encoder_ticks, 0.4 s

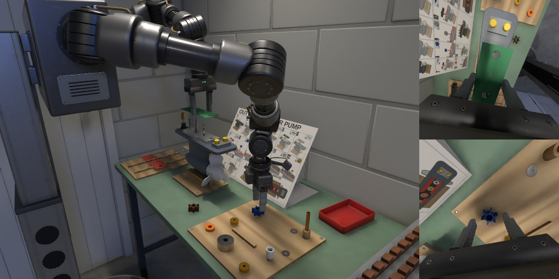R joints 78 39 -124 86 -48 -7 -18, 487 -355 45, 0 0 -100, -41 -91 0, 58. L joints 107 -12 -108 90 -68 16 104, 450 -71 309, 0 1 -100, -100 -3 0, 57. Torso joints 856. Base. Camera -77 -959 560, 50 80 -34, 84 -54 -3
2933,2492,637,3031,1503,1965,1838,58,3262,1913,814,3073,1270,2234,3232,57,856,0,0,2048

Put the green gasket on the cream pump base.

2933,2493,637,3031,1502,1965,1838,58,3249,1912,805,3072,1277,2222,3232,48,855,0,0,2048
